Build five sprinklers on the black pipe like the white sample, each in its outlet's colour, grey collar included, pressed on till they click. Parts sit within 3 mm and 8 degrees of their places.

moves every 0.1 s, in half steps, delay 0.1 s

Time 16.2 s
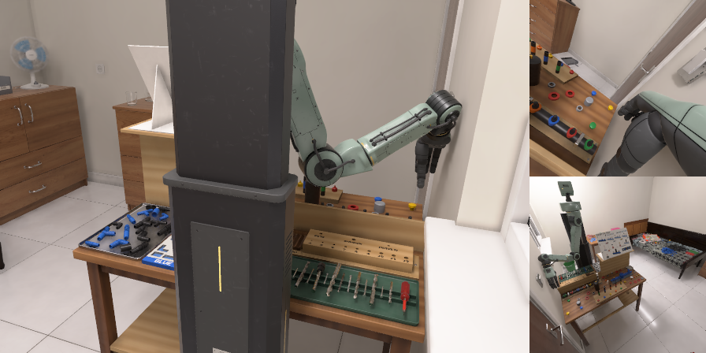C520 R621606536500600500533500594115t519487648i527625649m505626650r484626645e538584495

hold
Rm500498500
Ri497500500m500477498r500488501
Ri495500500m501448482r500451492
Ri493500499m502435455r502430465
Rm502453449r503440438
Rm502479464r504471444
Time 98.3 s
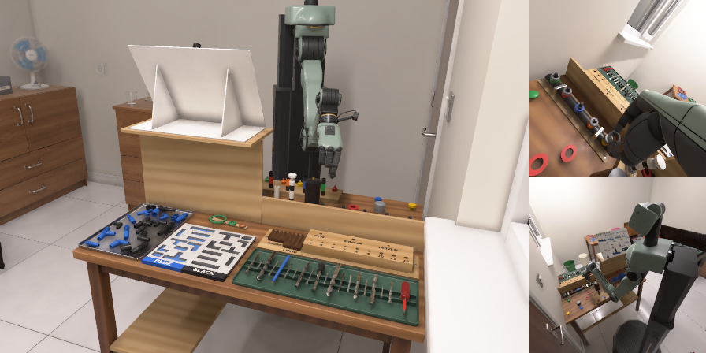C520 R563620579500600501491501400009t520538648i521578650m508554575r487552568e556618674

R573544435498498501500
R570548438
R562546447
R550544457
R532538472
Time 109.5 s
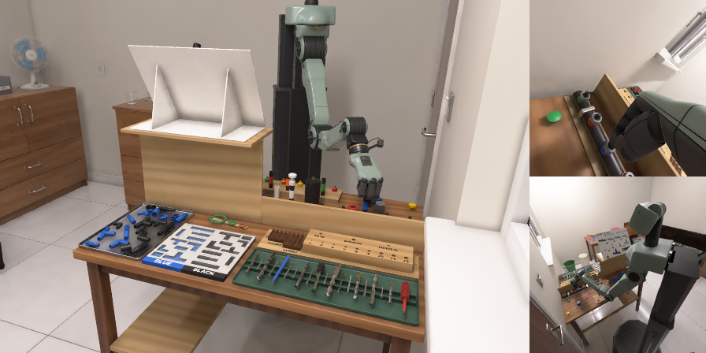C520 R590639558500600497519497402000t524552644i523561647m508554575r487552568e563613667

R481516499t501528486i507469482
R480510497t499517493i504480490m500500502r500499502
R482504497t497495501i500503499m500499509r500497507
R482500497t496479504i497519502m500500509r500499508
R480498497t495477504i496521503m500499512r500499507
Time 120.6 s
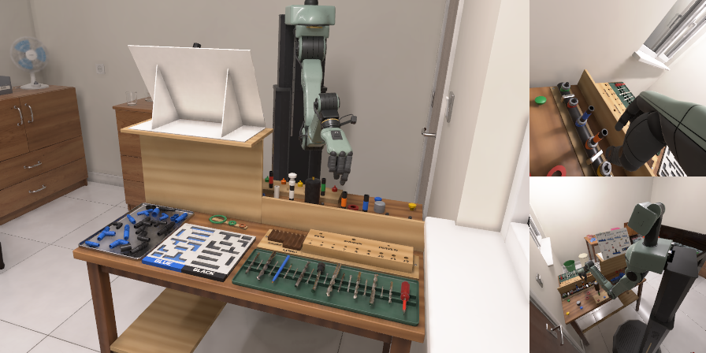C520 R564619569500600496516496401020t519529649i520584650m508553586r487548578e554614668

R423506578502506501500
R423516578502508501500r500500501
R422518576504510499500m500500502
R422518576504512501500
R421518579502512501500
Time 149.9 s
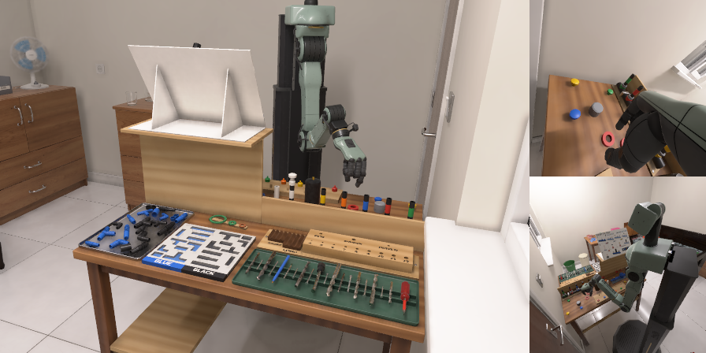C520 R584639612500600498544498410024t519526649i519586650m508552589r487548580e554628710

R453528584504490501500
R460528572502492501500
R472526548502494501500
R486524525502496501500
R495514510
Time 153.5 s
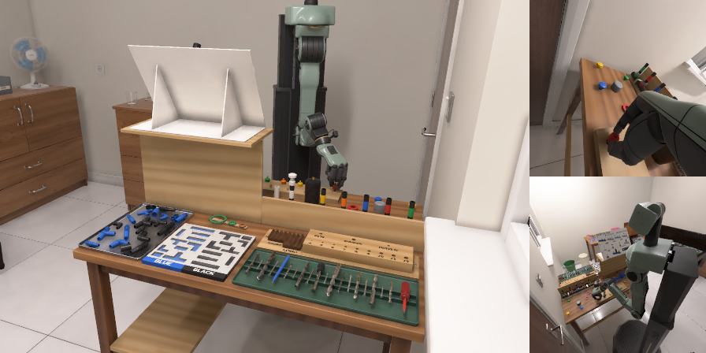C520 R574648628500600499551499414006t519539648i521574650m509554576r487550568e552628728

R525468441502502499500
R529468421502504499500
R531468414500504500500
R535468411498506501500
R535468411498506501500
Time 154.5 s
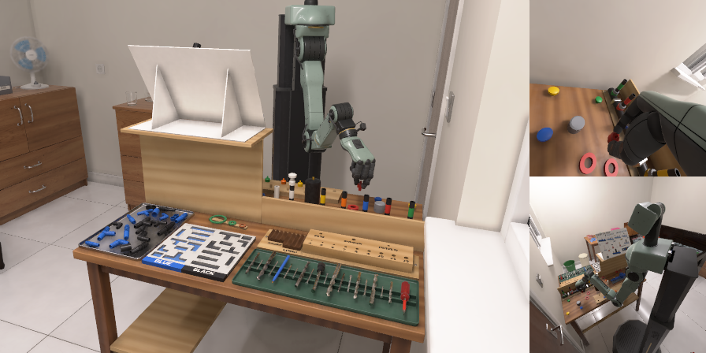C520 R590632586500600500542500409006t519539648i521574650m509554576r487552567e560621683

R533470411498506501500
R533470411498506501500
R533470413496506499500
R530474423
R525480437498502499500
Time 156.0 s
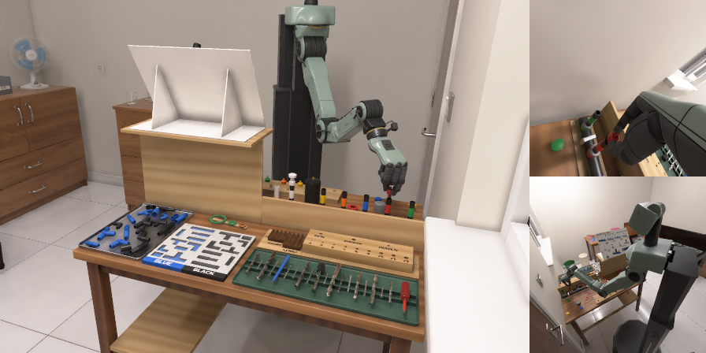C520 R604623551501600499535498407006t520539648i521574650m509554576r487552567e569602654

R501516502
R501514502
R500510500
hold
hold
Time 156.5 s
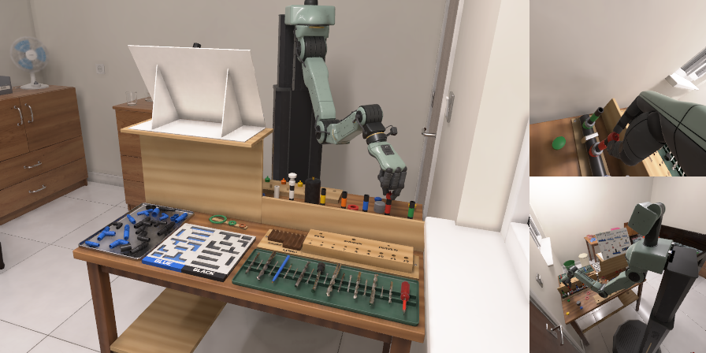C520 R604627551501600498535498407006t520539648i521574650m509554576r487552567e569603655

R500504500t501514496i502486496r500499501
R501508502t503527490i505474490m500500502r500499502
R499514502t505540482i508462481m500500501
R499524502500500500500t505540481i507461480r499500500
R499536502m500500499
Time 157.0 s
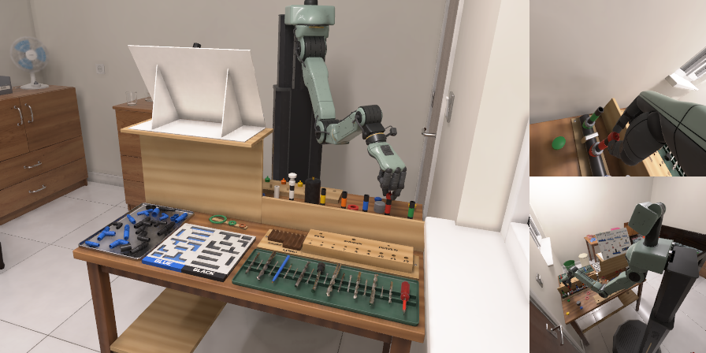C520 R604627551501600497535497407004t519541648i522573649m509554577r486551569e569604656

R499546504t506540481
R499546504
R499546502
hold
hold
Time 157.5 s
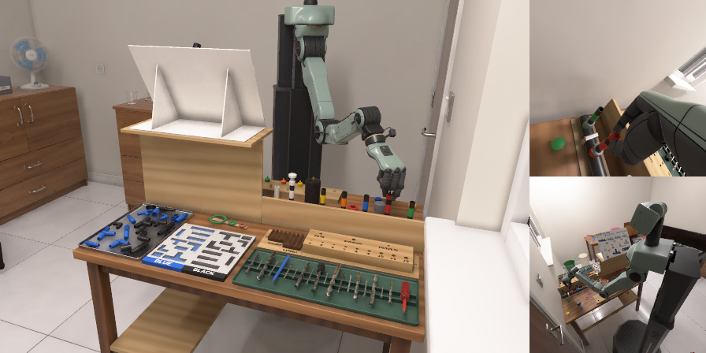C520 R604628551502600496535495407003t518542647i522574649m509554576r486551568e569605656

R498530501t503521493i503479493
R500514500t501500500i500499500
R499506498t500499500i499500500
R500500500i500501500
R500498500t500500499
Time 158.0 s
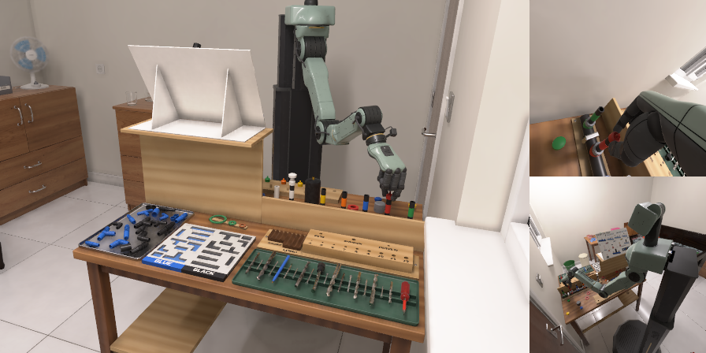C520 R604628551501600498535498407007t517539648i521576650m509554576r486551568e569604656

R500496500i500500499
R499482498t501496500i500504500m500500501r500500501
R498466501t501489501i498509500m500499506r500498505
R492452515500498500500t502487501i498511500m500498509r501499506
R482450532500496500500t501491501i498506500m499499509r501499506
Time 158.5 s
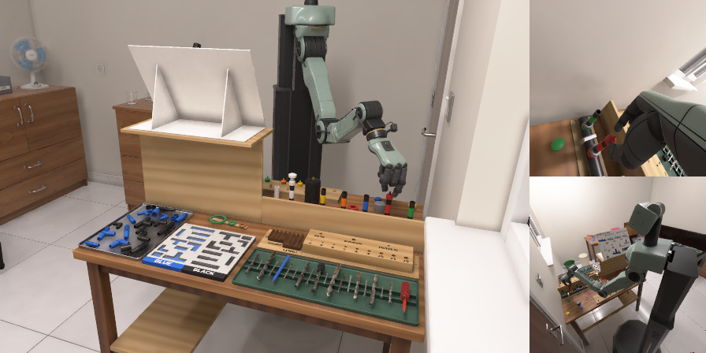C520 R603621552501600498536498407020t519530648i520585650m509552582r486550572e569603654

R467476557500494500500t501497501i499501500m499500507r501499506
R454506580502494499500r500498505
R449524590502492499500r500499504
R447532592502490501500
R449536592504490501500m500500501
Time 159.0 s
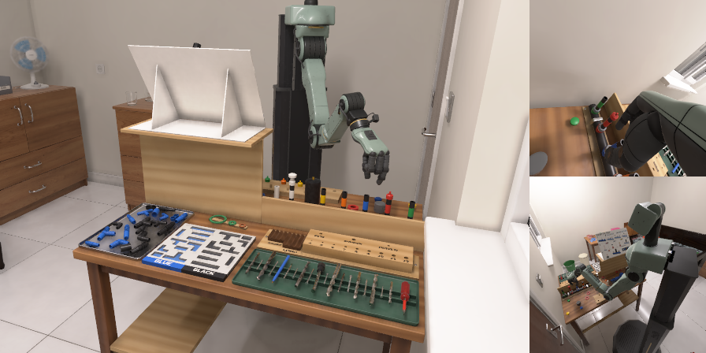C520 R593620570501600497541497409023t519527649i520587650m508552588r487548579e563612665

R449536592504488501500
R447536592502486501500
R447536592502486501500m500501501
R449536592502486501500
R449536592502486501500
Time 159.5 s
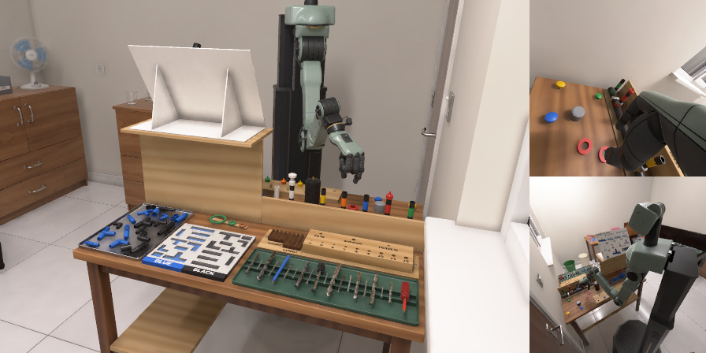C520 R578631598501600498553498415023t519527649i520586650m508552589r487548580e554624692

R449534592504486501500
R447534592504488501500
R447536590502490501500
R451536589502490501500
R455532582502492501500
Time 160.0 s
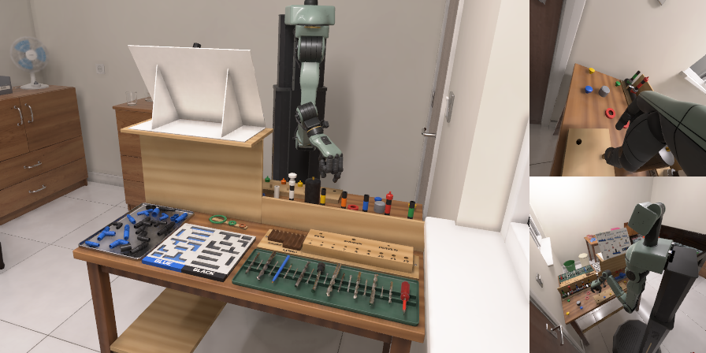C520 R563640623501600499562499421024t519527649i520586650m508552590r487548580e552628716

R462530569502494501500
R474530547502494501500
R486526525
R495516510
hold
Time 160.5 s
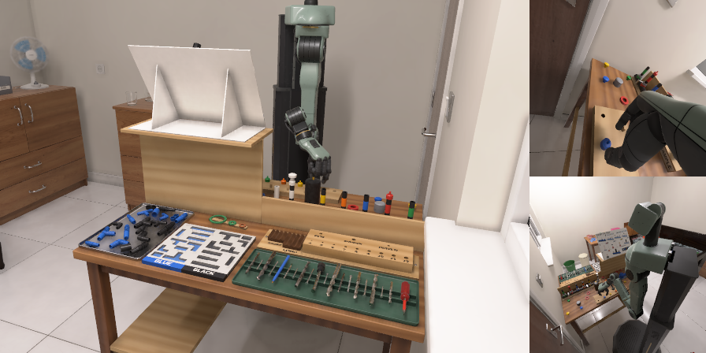C520 R557646634500600500565500424024t519527649i520586650m508552590r487548580e555628727

hold
hold
R500516500t500504500i500497500
R500530500t500506500i500495500
R500532500
R501526502t500505500i501495500
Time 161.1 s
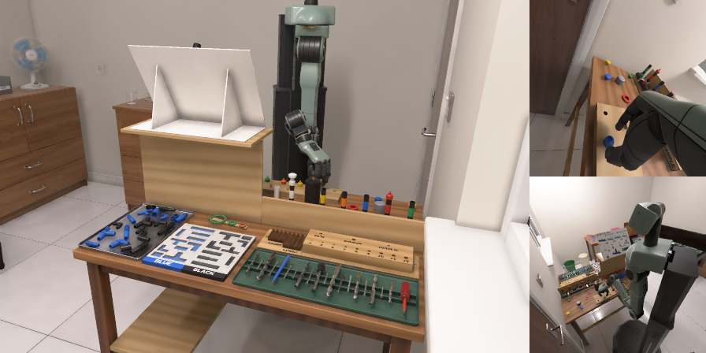C520 R557650634500600500565500424019t520530649i520584650m508552590r487548580e555628729

R501516502t500505500i501495500
Rt500505500i501495500
Rt500505500i500495500
Rt500505500i500495500
Rt500500499i500495500
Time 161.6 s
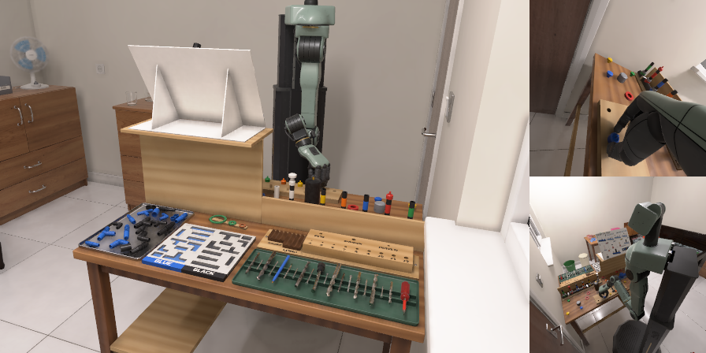C520 R557653634500600500565500424009t520537649i521577650m508553590r487548580e556628731

Rt500503499i500498499
Rt501507498i501494498m500500498r500500499
Rt501512497i501491497m500499496r500500496
Rt501513496i502490497
Rt501512497m500500496r500500496
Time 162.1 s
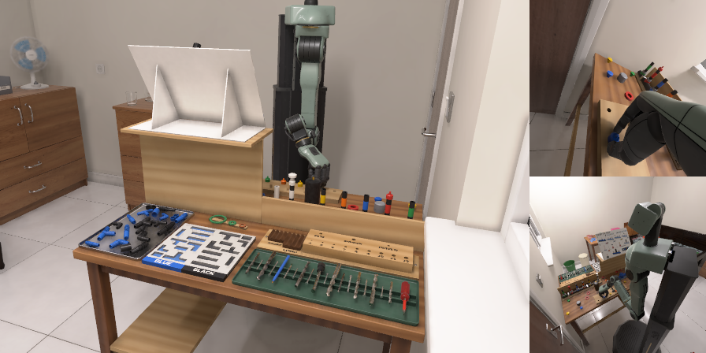C520 R557653634500600500565500424006t520538649i521575650m508553588r487549578e556628731

R500498500i502489497m500500496r500500497
R500490500m500500496r500500497
R499480498m500500496r500500497
R501472496m500500496r500501497
R505468490500502500500
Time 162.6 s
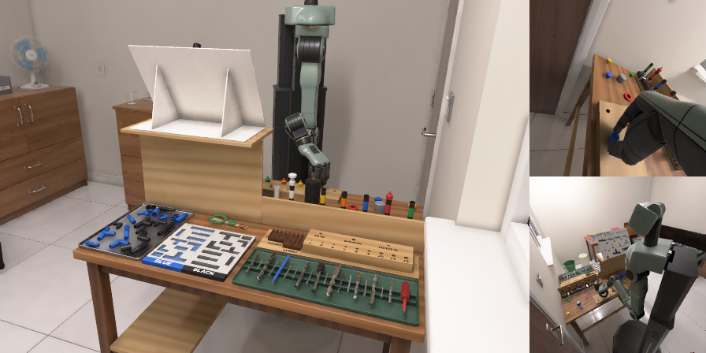C520 R557650634500600500565500424005t520539649i521575650m508552581r487549572e555628729

R515466465500506500500m500500496r500501497
R522468440500508500500
R530468423502508499500
R533468413499510498500m500502498r500501498
R535470411498512499500
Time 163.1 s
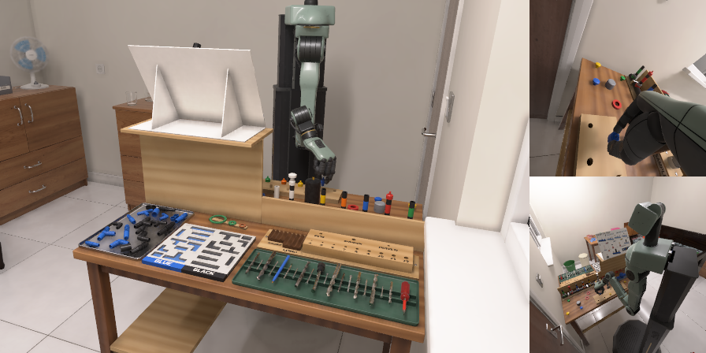C520 R562642622500600501561501420005t520539649i521575650m508552577r487550569e552628716

R533470411498514499500
R533468411498516499500
R535468411498518499500
R535470411498518501500
R533470411498518501500
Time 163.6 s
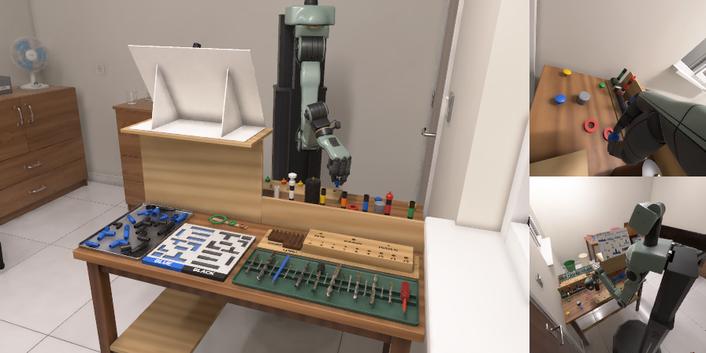C520 R572633597501600500549500413006t520539649i521575650m508554575r487551567e552625692

R533468411498518499500
R533468411498516499500
R533470411498514499500
R533472413498512499500
R530474423498510501500
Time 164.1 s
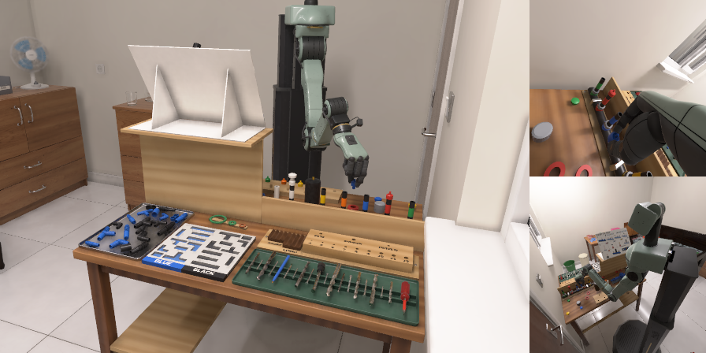C520 R582624570501600500534500406006t520539649i521575650m508554575r487551567e559613666

R523480435498508501500
R514496456496506499500
R505508476496506499500
R502508491498504501500
hold
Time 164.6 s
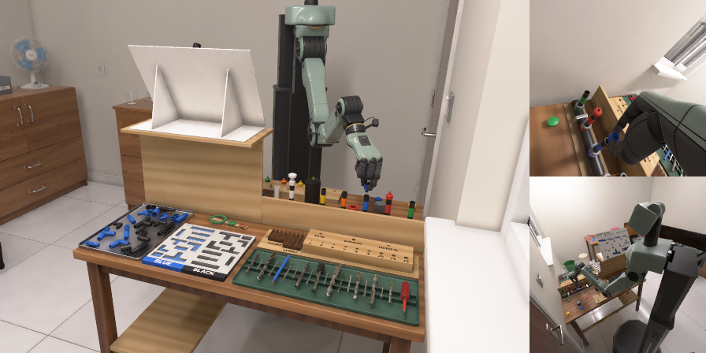C520 R587622557501600499527499404006t520539649i521575650m508554575r487551567e562608659

R500502500
hold
R498502501
R498506501
R501510502
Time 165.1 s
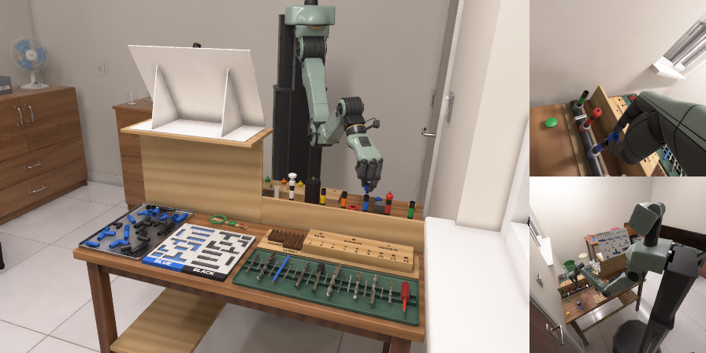C520 R587622557501600499527499404006t520539649i521575650m508554575r487551567e562608659

R501514502
R500516500498500499500
R500516500
R498514501500500500500
R500508500
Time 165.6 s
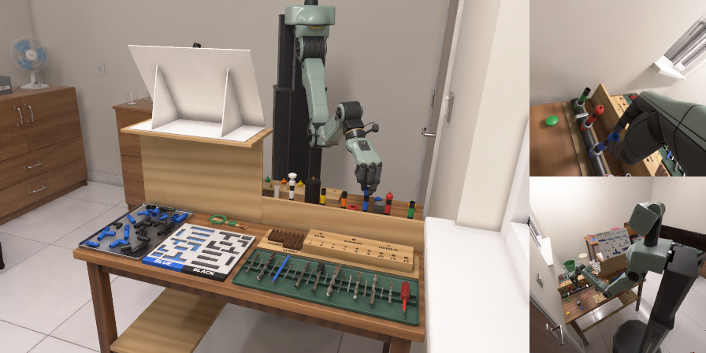C520 R587626557501600498527498404006t520539649i521575650m508554575r487551567e562609661

R500502500
hold
hold
R500504500t503521493i503479493m500499502r500500502
R500508500t505534486i506466485
R501514502t506541481i508461480r500501501
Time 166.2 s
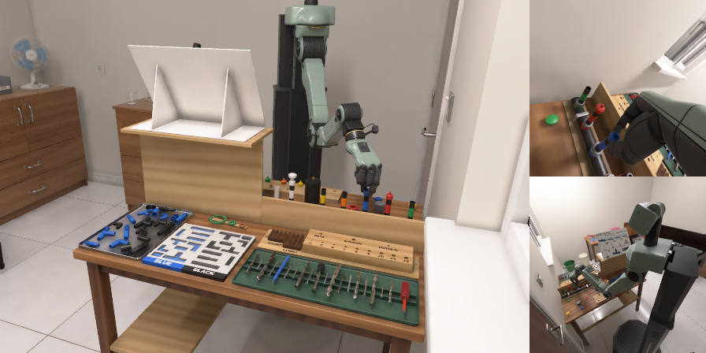C520 R587627557501600498527498404006t520539648i521575650m508554576r487551568e562610661

R499524502i508460480
R499536502m500501499r500501499
R499546504
R499546504t505540481
hold
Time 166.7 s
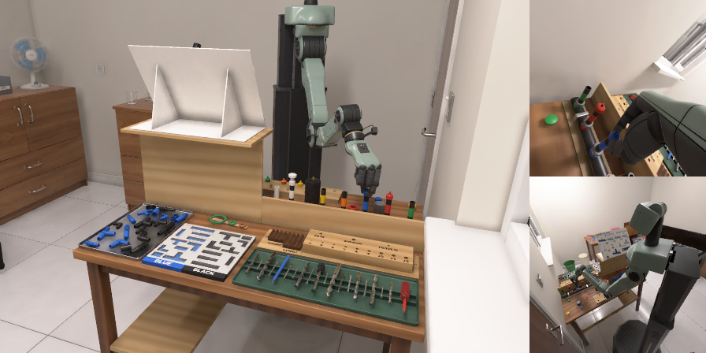C520 R587628557502600496527495404004t520541648i521575650m508554576r487552568e561610663

hold
R501528502t503521493i504478493
R500514500t501500500i500499500
R499506498t500499500i499500500
R500500500i499500500
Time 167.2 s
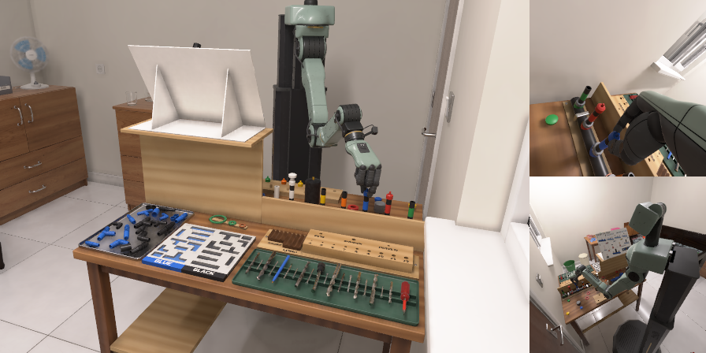C520 R587627557502600497527497404006t520540648i521576650m508554576r487552568e562610662

R500498500t500500499i500500499
R500496500i500500499
R500482500t500496500i499504500m500500501r500500501
R499466502t500489501i499509500m500501504r500498505
R492452515500498500500t500488501i499511500m500498508r500497508
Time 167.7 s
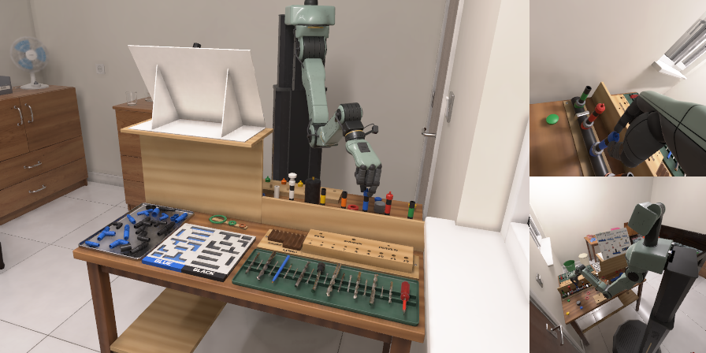C520 R587626557501600498527498404009t519538648i520578650m508554576r487552568e562609661

R482452532502496499500i499506500m500496507r500497508
R468476555502494499500t500497500i500501500m500498508r500499506
R454506578500494500500i500498500m500500506r500500504
R449524590501492502500m500500503
R449532592502490501500m500501502r500500501
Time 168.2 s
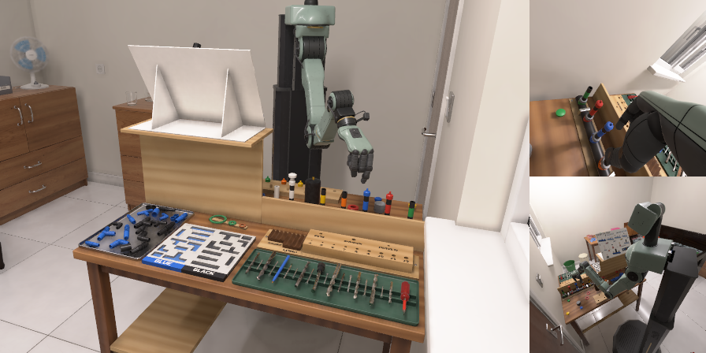C520 R580618569501600498531497405023t519527648i520587650m508552587r487549578e558613666

R449536592504488499500
R449536592504488499500
R447534592502488501500
R447534592502486501500
R449536592502486501500
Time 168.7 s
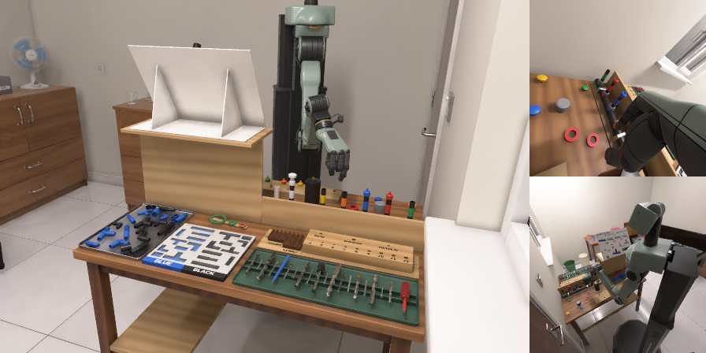C520 R566627594501600498540498409023t519527648i520586650m508552589r487549579e551623688

R449536592502486501500
R449536592502486501500
R449536592504488501500
R447534590504490501500
R449534590502490501500
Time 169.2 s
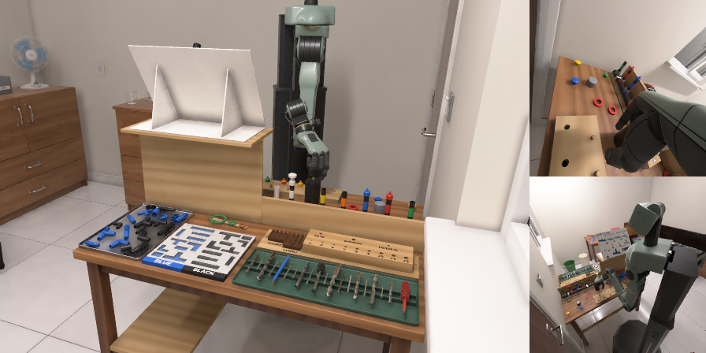C520 R551637622501600499552499415023t519527648i520586650m508552589r487549579e551628715

R455534582502492501500
R462530569502494501500
R474528547502494501500
R486526525
R495516510
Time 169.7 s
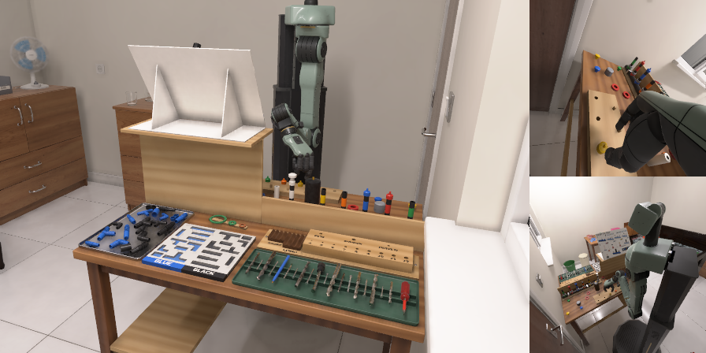C520 R541644639500600499558499418023t519527648i520586650m508552589r487549579e556628727

hold
hold
hold
R502516499t500503500i500497500
R504532499t500504500i500496500
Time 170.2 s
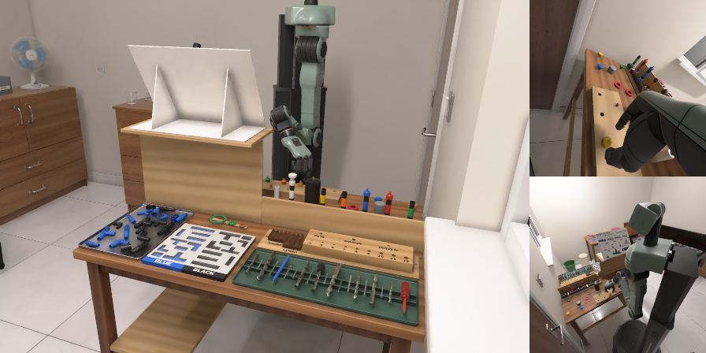C520 R540648640500600500558500419023t519527648i520586650m508552589r487549579e558628728

R502532499t500504500i500496500
R500526500t500504500i500496500
R500514500t500503500i500496500
Rt500503500i501496500
Rt500503500i501496500
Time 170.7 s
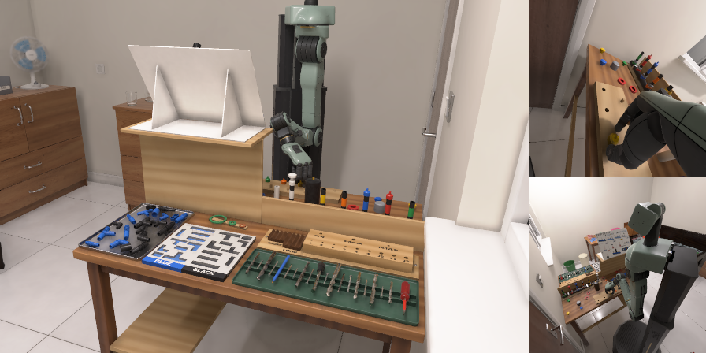C520 R541653640500600500558500419015t520533648i520580650m508552589r487549579e559628731

Rt500504500i501496500
Rt500504500i500496500
Rt500504500i500496500
Rt500499500i500496500
Rt500500499i499500500
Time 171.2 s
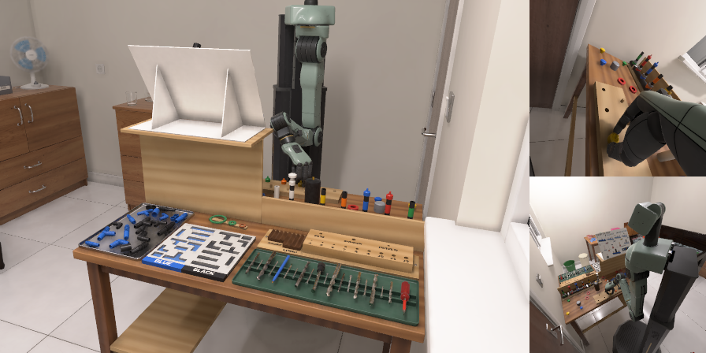C520 R541653640500600500558500419008t519536649i521575650m508553589r487549579e559628731

Rt500505499i500496499
Rt501510498i501493498m500500496r500500497
Rt501512497i502490497
Rm500500496r500500496
Rt502511497i502489497m500500496r500500497
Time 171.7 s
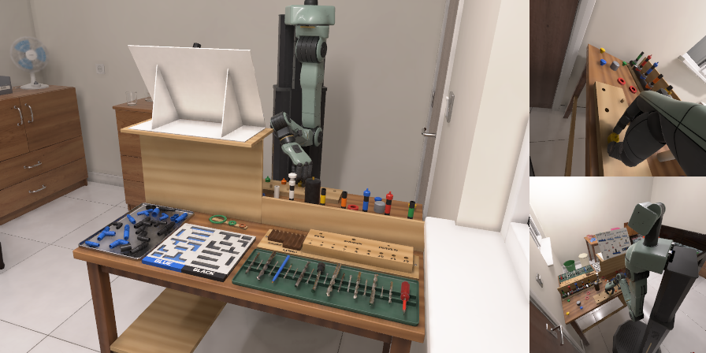C520 R541653640500600500558500419006t519538648i521574650m508553585r487549576e559628731

Rm500500496r500500497
Rm500500496r500500497
Rm500500496r500500497
Rm500500496r500501497
hold
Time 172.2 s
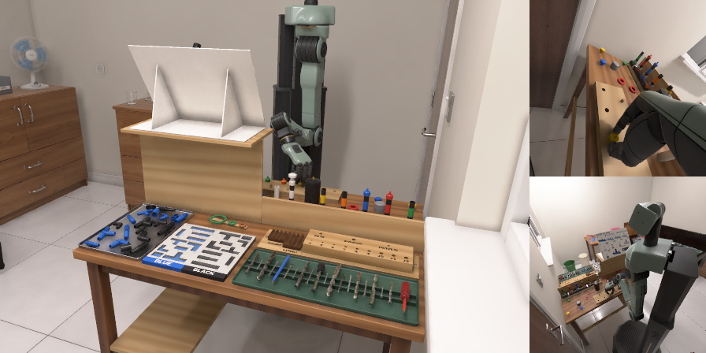C520 R541653640500600500558500419006t519538648i522573650m508553579r487549571e559628731

R500490500m500501497r500501497
R500478500
R500470500
R499462498500504500500r500502498
R501444489499508498500
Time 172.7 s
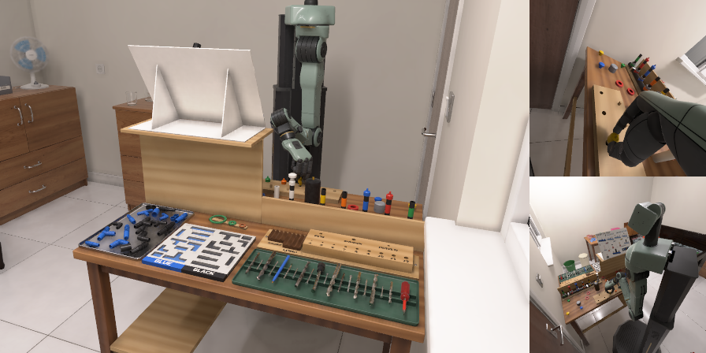C520 R541648640500600500558500418007t519538648i522573650m508554576r487550568e558628729

R504426478499508498500
R507422459500510500500
R510424439500512500500
R513436423501516498500
R515448415499518498500
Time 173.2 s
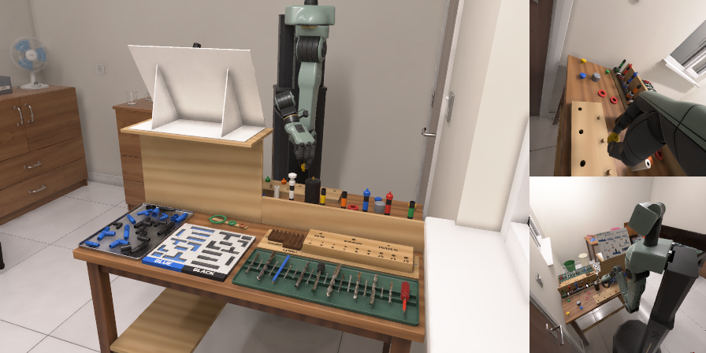C520 R542628629500600500549500413007t519538648i522573650m508554576r487552567e550628715

R517460408500518500500
R519468405498520499500
R517476401498522499500
R517480401498522499500
R517484401498520501500
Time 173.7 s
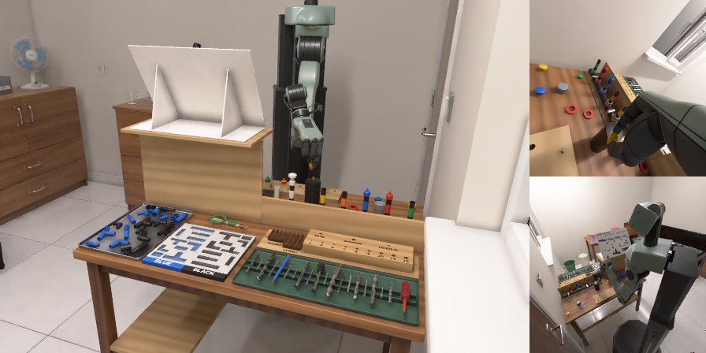C520 R547619603501600500531500405007t519538648i522573650m508554576r487552567e545624690

R517486399496518501500
R517488399496516499500
R516492404498514499500
R514510419498512501500
R511528437496510501500
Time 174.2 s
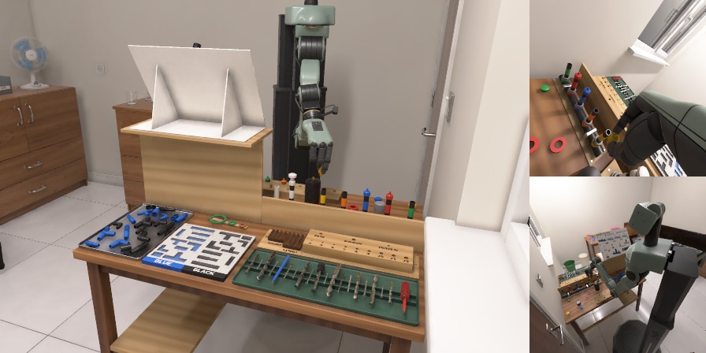C520 R552615576502600500516499401007t519538648i522573650m508554576r487552567e547616670

R504534463496508501500
R499530488498506501500t503511498
R498518501
R498508501
R500502500498500501500
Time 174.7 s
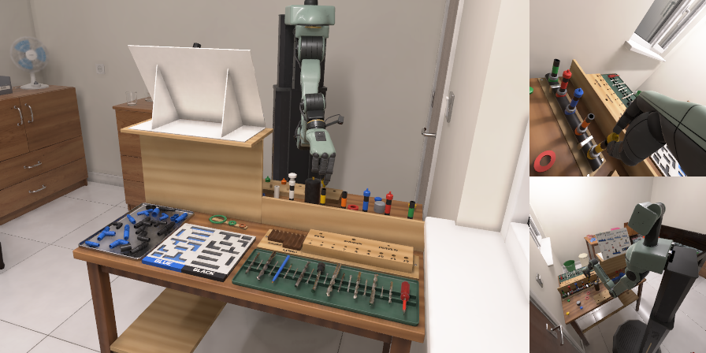C520 R553622569502600499510499401007t520538649i522573650m508554576r487552567e549615669

hold
R500502500
R498506501
R498510501501500502500
R500514500
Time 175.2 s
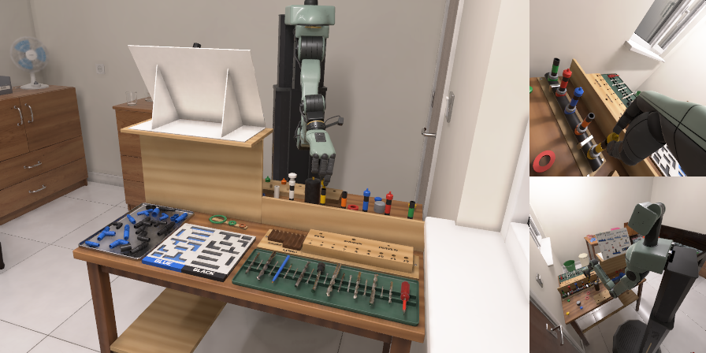C520 R553623569501600498510498401007t520538649i522573650m508554576r487552567e549615669

R502516499
R500516500
R500514500
hold
hold
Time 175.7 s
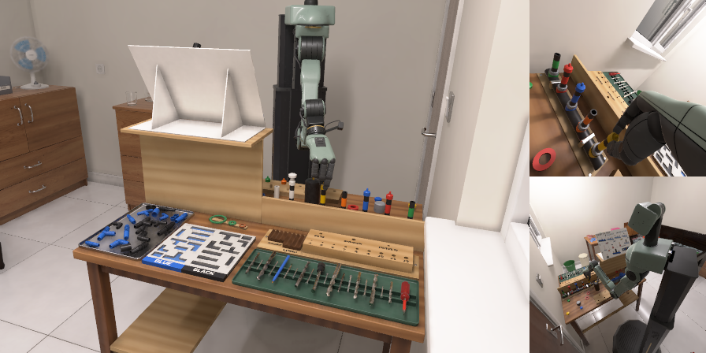C520 R553626569501600498510498401007t520538649i522573650m508554576r487552567e550616671

R500504500t503515495i502485495r500499501
R500508500t504528490i504473489m500500502r500499502
R501514502t506541481i508461480m500500501
R499524502i508461480
R499534504t506541481i508460479m500500499r499501499
R499544504t505541481
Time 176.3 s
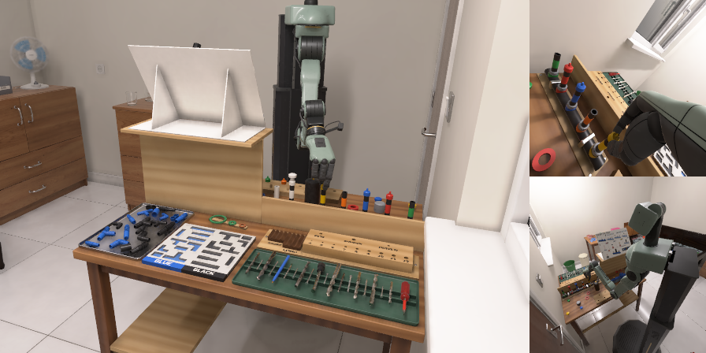C520 R553627569501600497510497401005t520540648i521573650m508554577r487551569e550616672

R501544502t505540481
hold
hold
R500528500t504531487i506469486
R499512498t501511497i501489497
